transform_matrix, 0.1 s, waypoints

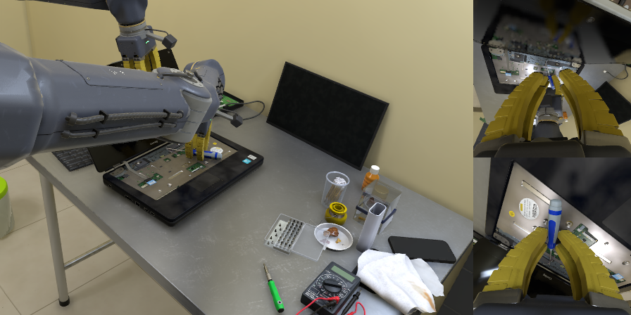R 732 109 787, 12 15 -98, -83 -53 -18, 14. L 666 233 943, 20 -13 -97, 88 47 12, 27. Camera 19 -612 1428, 65 53 -54, 68 -72 11
right matrix: 0.548 -0.827 0.123 0.732 -0.834 -0.531 0.147 0.109 -0.056 -0.184 -0.981 0.787; gripper: 0.014
left matrix: -0.437 0.878 0.196 0.666 0.876 0.465 -0.127 0.233 -0.203 0.116 -0.972 0.943; gripper: 0.027

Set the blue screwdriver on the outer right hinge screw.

right matrix: 0.553 -0.823 0.129 0.732 -0.831 -0.534 0.154 0.108 -0.058 -0.192 -0.980 0.789; gripper: 0.009
left matrix: -0.438 0.878 0.196 0.666 0.876 0.465 -0.127 0.232 -0.203 0.116 -0.972 0.943; gripper: 0.026
